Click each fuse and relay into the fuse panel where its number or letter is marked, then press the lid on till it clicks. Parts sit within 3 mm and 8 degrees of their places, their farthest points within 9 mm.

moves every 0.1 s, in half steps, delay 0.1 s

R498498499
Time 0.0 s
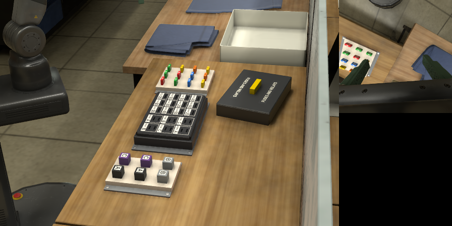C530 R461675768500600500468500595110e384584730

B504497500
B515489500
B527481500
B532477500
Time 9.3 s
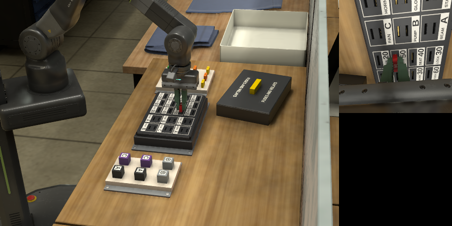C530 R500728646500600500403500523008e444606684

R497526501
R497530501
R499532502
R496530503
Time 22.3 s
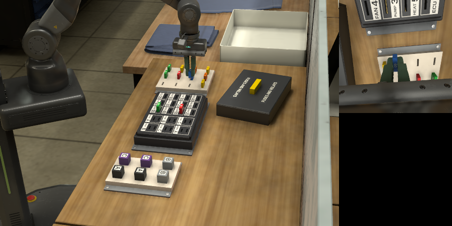C530 R509721692500600500403500523008e442601709

R505494400
R505500400
R505502400
R504510415
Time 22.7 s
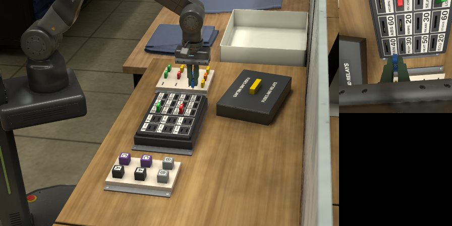C530 R511720670500600501403500523008e444603698

R500520443
R499524470
R499518490
R498510499
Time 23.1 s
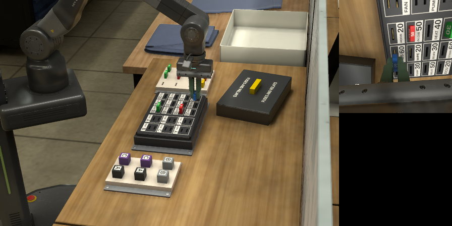C530 R511724656500600500403500523008e448608690

hold
hold
hold
R498508504
R498516504
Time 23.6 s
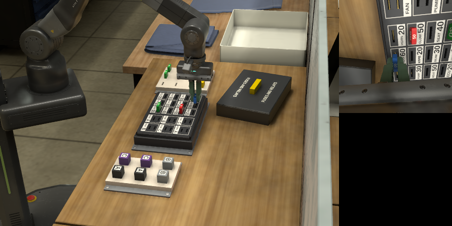C530 R512726655500600500403500523008e449608690

R499518502
R497518501
R497522501
R497524501
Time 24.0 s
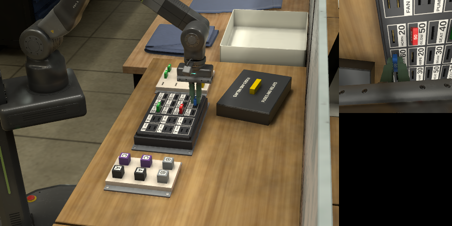C530 R512728656500600500403500523008e450610690

R497528501
R499532502
R499536502
hold
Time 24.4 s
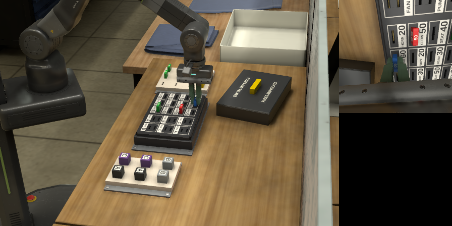C530 R512729656501600500403501523008e451610690

R497514501
R497500501
R497496501
hold
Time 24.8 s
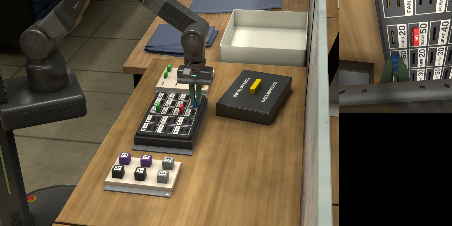C530 R512730656500600500403500523008e450610690

hold
R497496501500498500514
hold
hold
hold
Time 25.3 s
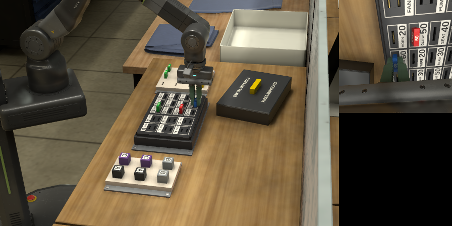C530 R512730656500600500402500522014e450610690

hold
hold
R498492504
R498478504
R499464513
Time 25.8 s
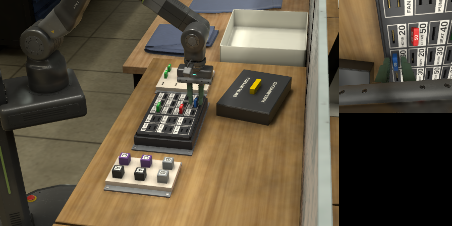C530 R512728656500600500402500522022e450610690

R503458536
R509462562
R513478585
R515492597
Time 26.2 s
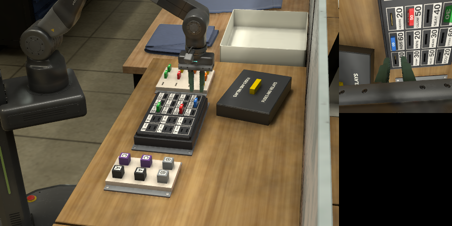C530 R513720666500600500402500522022e447606695

R515498602
R515502602
R514508599
R514524595
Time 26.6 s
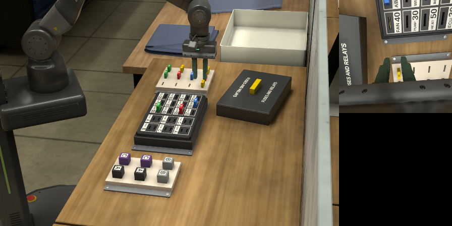C530 R517721688500600500402500522022e447604706

R513542585
R509554562
R502558529
R498548508501500498500
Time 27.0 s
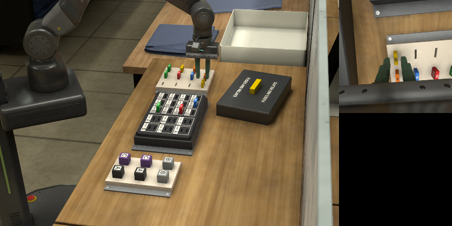C530 R520731704500600500402500522022e452609715

R497532501
R500514500
R498504499
hold
